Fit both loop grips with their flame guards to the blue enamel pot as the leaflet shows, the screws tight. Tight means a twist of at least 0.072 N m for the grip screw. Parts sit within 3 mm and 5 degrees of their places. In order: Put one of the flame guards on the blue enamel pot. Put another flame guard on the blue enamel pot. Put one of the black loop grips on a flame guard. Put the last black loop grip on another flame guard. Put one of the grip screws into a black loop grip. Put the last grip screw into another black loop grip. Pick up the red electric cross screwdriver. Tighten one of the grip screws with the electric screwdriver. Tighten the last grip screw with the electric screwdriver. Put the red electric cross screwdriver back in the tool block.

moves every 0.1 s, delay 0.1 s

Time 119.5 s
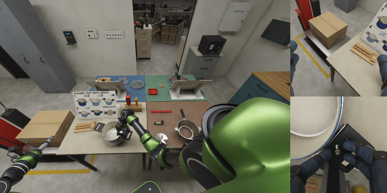C545 R459710352505600499587496549017t500481645i512516647m488515647e524655293 L356645301441553561572500570126t500575645i512426647m488426647e441660218

R501477499t500502500
R501478499t500503500
R501482500
R501489500
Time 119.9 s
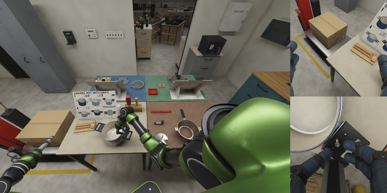C545 R459704352505600500587496549017t500481646i512516647m488516647e524655293 L356645301441553561572500570126t500575645i512426647m488426647e441660218

hold
hold
hold
R501506499501500503500t500501500i500499500m500499500
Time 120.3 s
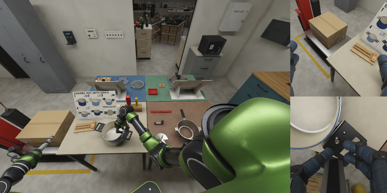C545 R459701352505600500587496549016t500483646i512516647m488516647e524655293 L356645301441553561572500570126t500575645i512426647m488426647e441660218

R500513500501500505500t500503499i500497499m500498499
R501516499501500505500t500501500i500499500m500499500
R501514500500500504500t500501500
R501511500
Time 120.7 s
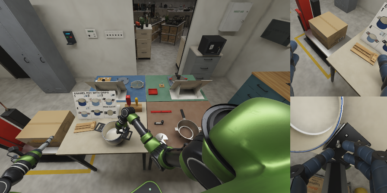C545 R458705352501600500587499549013t500484645i512515647m488515646e525656292 L356645301441553561572500570126t500575645i512426647m488426647e441660218

R501509500
R501506499
hold
R501500499
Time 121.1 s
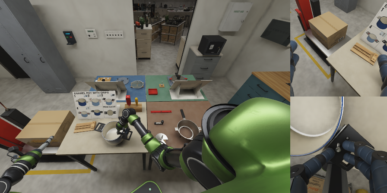C545 R458708352500600500587500549013t500485645i512515647m488515647e526656292 L356645301441553561572500570126t500575645i512426647m488426647e441660218

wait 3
Rt500504500i500495500m500496500
Rt500505500i500494500m500495500
Rt500505500i500494500m500495500
Rt500505500i500494500m500495500
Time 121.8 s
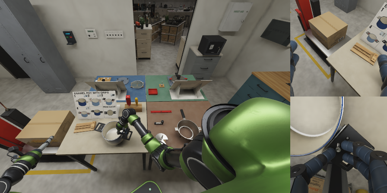C545 R458708352500600500587500549007t500487645i512512647m488512647e526656292 L356645301441553561572500570126t500575645i512426647m488426647e441660218

Rt500501500i500499500m500495500
Rt500499500i500499499m500494500
Rt500503499i500496498m500499499
hold
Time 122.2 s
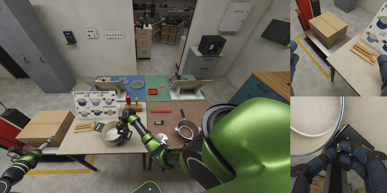C545 R458708352500600500587500549002t500489646i512510648m488506647e526656292 L356645301441553561572500570126t500575645i512426647m488426647e441660218

Rt500504499m500501499
Ri500496499
hold
hold
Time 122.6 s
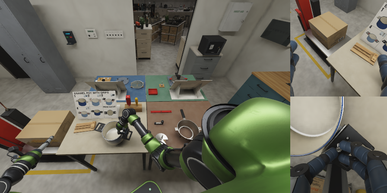C545 R458708352500600500587500549000t500490646i512510647m488506646e526656292 L356645301441553561572500570126t500575645i512426647m488426647e441660218

R501495500
R502490500
R504486501
R507486502
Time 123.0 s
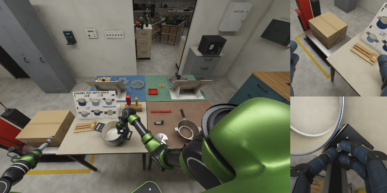C545 R458707353500600500587500549000t500491646i512510648m488506646e526656292 L356645301441553561572500570126t500575645i512426647m488426647e441660218

R509488503
R510490504
hold
R504496501
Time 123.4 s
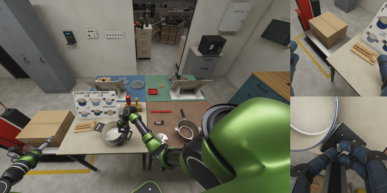C545 R461703354499600500587500549000t500491646i512510648m488506646e527656292 L356645301441553561572500570126t500575645i512426647m488426647e441660218

hold
R501499500
hold
R500501499500500499500
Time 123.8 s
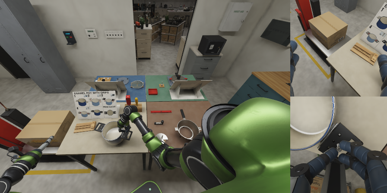C545 R462702354500600500587500549000t500491646i512510648m488506646e527656292 L356645301441553561572500570126t500575645i512426647m488426647e441660218

R496505496501500496500
R493511492502500492500
R493514492502500493500
R496513494501500495500
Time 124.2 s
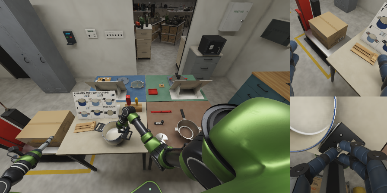C545 R460704353505600501587495549000t500491646i512510648m488506646e525656292 L356645301441553561572500570126t500575645i512426647m488426647e441660218

R499508498
hold
hold
hold
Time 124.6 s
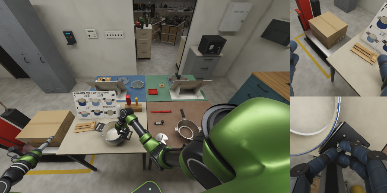C545 R459707352508600502587492549000t500491646i512510648m488506646e524655292 L357645301441553561572500570126t500575645i512426647m488426647e441660218

hold
hold
R500499499
hold
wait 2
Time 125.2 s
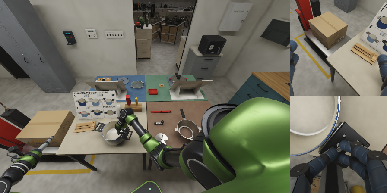C545 R459707352508600502587492549000t500491646i512510648m488506646e524655292 L356645301441553561572500570126t500575645i512426647m488426647e441660218

R501501499
R501503499
R501504499
R501504499
hold
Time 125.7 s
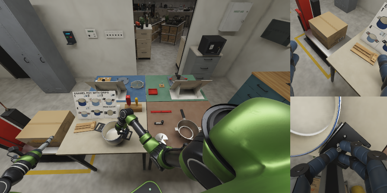C545 R459708352508600502587492549000t500491646i512510648m488506646e524655292 L356645301441553561572500570126t500575645i512426647m488426647e441660218

hold
hold
R501502499
R501504499
R501505499
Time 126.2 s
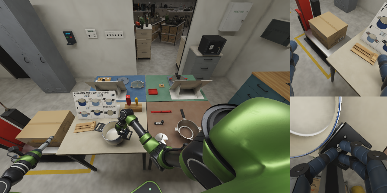C545 R459709352508600502587492549000t500491646i512510648m488506646e524655292 L356645301441553561572500570126t500575645i512426647m488426647e441660218

R501505500
hold
hold
hold
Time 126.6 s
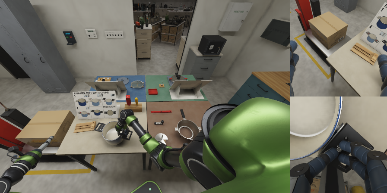C545 R459711352508600502587492549000t500491646i512510648m488506646e524655292 L356645301441553561572500570126t500575645i512426647m488426647e441660218

Rt500501499
Rt500501500i500499500
Rt500499500i500501500m500501500
Rt500498500i500502500m500503500
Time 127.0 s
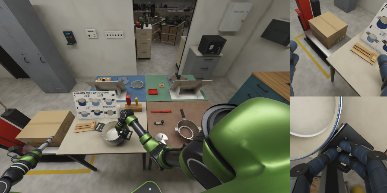C545 R459711352508600502587492549000t500491645i512510648m488506646e524655292 L356646301441553561572500570126t500575645i512426647m488426647e441660218

Rt500496500i500503499m500504500
Rt500495500i500504499m500505500
R501500499t500492500i500506499m500506500
Rt500492501i500504500m500506501
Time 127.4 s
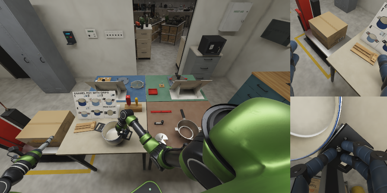C545 R459711352508600502587492549007t500488645i512514647m488511646e524655292 L356645301441553561572500570126t500575645i512426647m488426647e441660218

Rt500492501i500502500
hold
R501499499i500499500
R501495499
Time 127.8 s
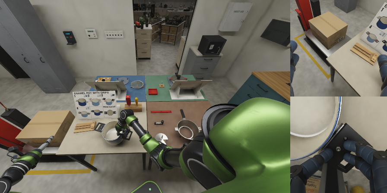C545 R459711352508600502587492549017t500482645i512517647m488515646e524655292 L356645301441553561572500570126t500575645i512426647m488426647e441660218

R501489499
R501481499t500501501
R501477499t500503500
R501478499
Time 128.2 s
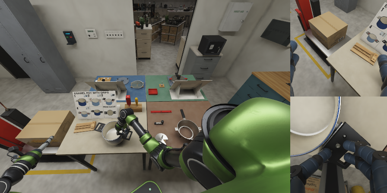C545 R459707352508600502587492549018t500480646i512516647m488515647e524655292 L356645301441553561572500570126t500575645i512426647m488426647e441660218

R501482499
R500488500t500501500
Rt500501500
hold
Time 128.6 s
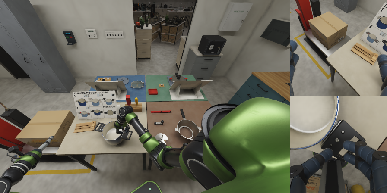C545 R459701352508600502587492549016t500482646i512516647m488515647e524655293 L356645301441553561572500570126t500575645i512426647m488426647e441660218

hold
R502499507504501502500t500496500i500504500m500504500
R502499516509503503500t500488500i500512500m500513500
R502498528516505505500t500480500i500520500m500520500
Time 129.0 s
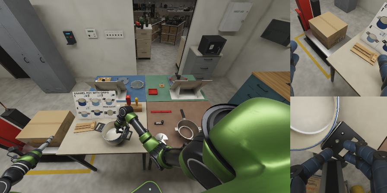C545 R459701353507600504587492548020t500480646i512518647m488518647e524655293 L356645301441553561572500570126t500575645i512426647m488426647e441660218

R501498538520507507500t500476500i500525500m500525500
R501498546525508509500t500482500m500519500
R502498551527509510500
R502497553529510510500
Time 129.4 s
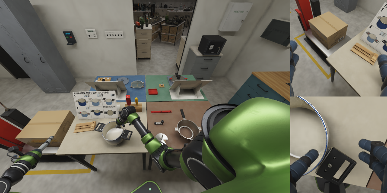C545 R459700367500596527592489538069t500456646i512542647m488543647e526656291 L356645301441553561572500570126t500575645i512426647m488426647e441660218

R502497555530510510500i500502500
R501498555530510510500
R501499555530509510500
R501499555530509510500
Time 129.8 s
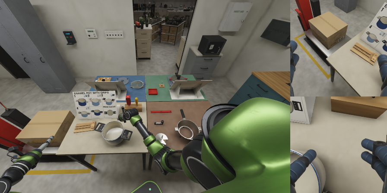C545 R459699388495581558597489523074t500454646i512545647m488545647e529657289 L356645301441553561572500570126t500575645i512426647m488426647e441660218

R501499554530509510500
R500498552529509510500
R500498546526508509500
R501499537521507508500
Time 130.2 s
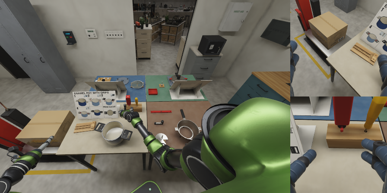C545 R459699407495556582599495510074t500454646i512545647m488545647e528657291 L356645301441553561572500570126t500575645i512426647m488426647e441660218

R502499527515506506500
R502500515509504503500
R502499507
hold
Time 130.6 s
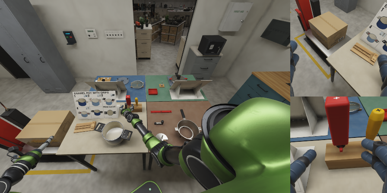C545 R460698416498541591600499503074t500454646i512545647m488545647e525655295 L357645301441553561572500570126t500575645i512426647m488426647e441660218

R501499499
hold
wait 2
R501498508 L501499499
R502498517501499501500
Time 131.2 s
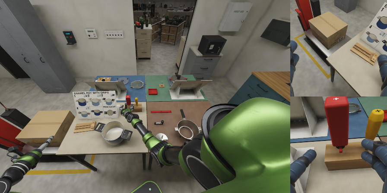C545 R460698416498541591600499503074t500454646i512545647m488545647e525654296 L356645301441553561572500570126t500575645i512426647m488426647e441660218

R502497527
R501498531500499501500
R500498533
R500498532
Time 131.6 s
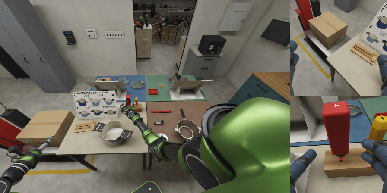C545 R460698424497540592600500504074t500454646i512545647m488545647e523652303 L356645301441553561572500570126t500575645i512426647m488426647e441660218

R500499526
R500498520
hold
R500498504
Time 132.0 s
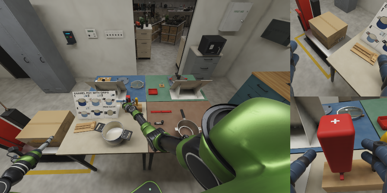C545 R460698434496540591600500504074t500454646i512545647m488545647e519646312 L357645301441553561572500570126t500575645i512426647m488426647e441660217

hold
hold
hold
hold
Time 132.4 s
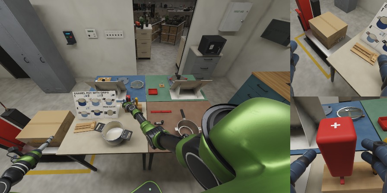C545 R459698436496540591600500504074t500454646i512545647m488545647e518645314 L357645301441553561572500570126t500575645i512426647m488426647e441660218

hold
R501498499
R502497498
hold
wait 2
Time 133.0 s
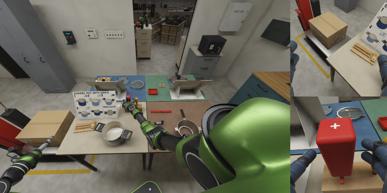C545 R460698435496540591600500504074t500454646i512545647m488545647e518645314 L357645301441553561572500570126t500575645i512426647m488426647e441660218

Rt500503500i500496500m500496500
Rt500504500m500495500
Rt500504500i500496500
Rt500504500i500495500m500495500
Rt500504500i500495500m500495500
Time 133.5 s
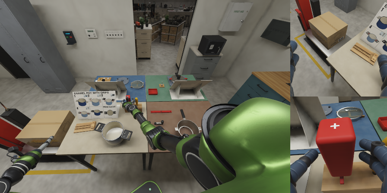C545 R460698435496540591600500504066t500457646i512541647m488541647e519645314 L357645301441553561572500570126t500575645i512426647m488426647e441660218

Rt500505500i500495500m500495500
Rt500505500i500495500m500495500
Rt500505500i500495500m500495500
Rt500505500i500494500m500495500
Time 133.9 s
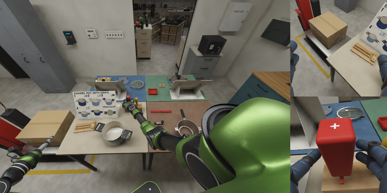C545 R460698435496540591600500504055t500463646i512535647m488535647e518645314 L357645301441553561572500570126t500575645i512426647m488426647e441660218

Rt500505500i500494500m500495500
Rt500506500i500494500m500495500
Rt500506500i500494500m500495500
Rt500506500i500494500m500494500
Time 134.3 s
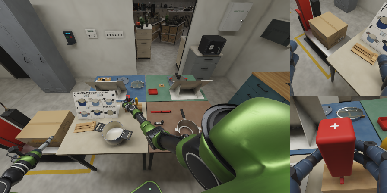C545 R460698435496540591600500504042t500469646i512528647m488529647e519645314 L357645301441553561572500570126t500575645i512426647m488426647e441660218

Rt500501500i500499500m500494500
Rt500506498i500495498m500497499
Rt500516495i500488496m500490497
Rt500524491i500482494m500483494
Rt500526490i500480494m500481494
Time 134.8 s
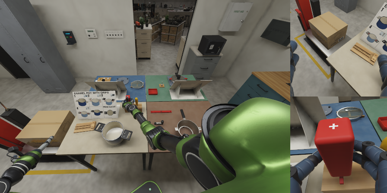C545 R460698435496540591600500504037t500472646i512526647m488527647e518645314 L357645301441553561572500570126t500575645i512426647m488426647e441660218

Ri500479494m500481494
Rt500524491
Ri500479493
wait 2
R500489499 L507505503t500492500i500509500m500509500
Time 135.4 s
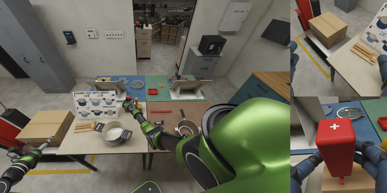C545 R460698435496540591600500504036t500473645i512526647m488526647e518645314 L357645301441553561572500570126t500575645i512426647m488426647e441660217

R500478499 L513512508t500488500i500512500m500512500
R500461499 L523521515t500489500i500511500m500511500
R501450497500499500500 L530527520500500500500t500489500i500511500m500511500
R497442491500497500500 L537533524t500489500i500511500m500511500
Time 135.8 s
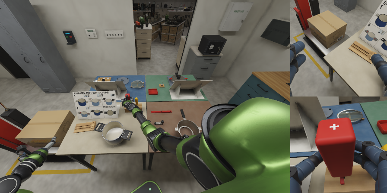C545 R460690435496541591600500504036t500473645i512526647m488526647e520646311 L361650305441553561572500570107t500563646i512439647m488439647e444660216

R492444484500494500500 L540536527499501499500t500489500i500511500m500511500
R480458470500489500500 L541538528t500489500i500511500m500511500
R471475459500484500500 L541539529t500489500i500511500m500511500
R463486451500480500500 L541540529t500489500i500511500m500511500
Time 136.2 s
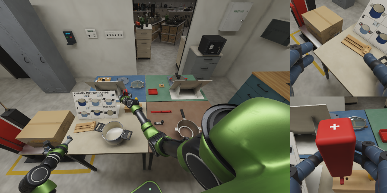C545 R455673429488541590599500513036t500473645i512526647m488526647e522650306 L374663314442554560572501569080t500549646i512452647m488452647e451660210

R462489449500479500500 L541539529500500499500t500489500i500511500m500511500
R461490448500478500500 L541539528t500489500i500512500m500512500
R462490448500478500500 L541539528499501499500t500488500i500512500m500512500
R461490448500478500500 L541539529t500498499i500501499m500501499
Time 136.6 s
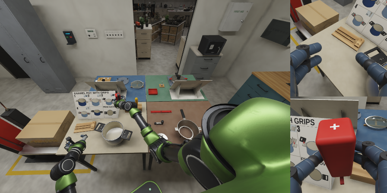C545 R441670412467542585593500537036t500473645i512526647m488526647e523653299 L389677325442555560572500570052t500535646i512466647m488466647e452660206

R461489449500478501500 L541538529t500492498i500506499m500506499
R461490448500478501500 L541538529500501499500t500496500i500504500m500504500
R461490449500478500500 L541538528t500496500
R461490449500478500500 L539537527t500497500i500502500m500502500
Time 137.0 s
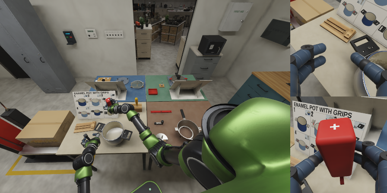C545 R427667394446542573580500559035t500473645i512526647m488526647e523654295 L403691335443556560572501569039t500528645i512472647m488472647e450660207

R461490450500478500500 L536533525500501499500t500488497i500510498m500510498
R463490452499479500500 L529526519t500497499i500503499m500503499
R466491456499481500500 L522518514t500492498i500508498m500508498
R473492464499485500500m500480493 L513510507t500505502i500497501m500497501
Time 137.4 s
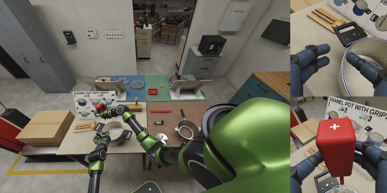C545 R413664377430542557563500578035t500473645i512526647m488526647e520654294 L414702344443557560572500569026t500521644i512478645m488478645e447661213

R480494472500488500500 L506504503
R489495484
R495497492
hold
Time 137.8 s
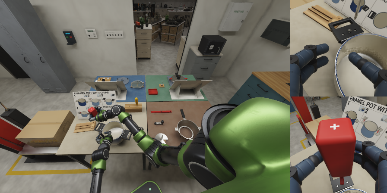C545 R406662368423543548553500585035t500473645i512526647m488526647e518653295 L417704345444557560573500569033t500525645i512476646m488476646e447661215

hold
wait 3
L500499498
hold
hold
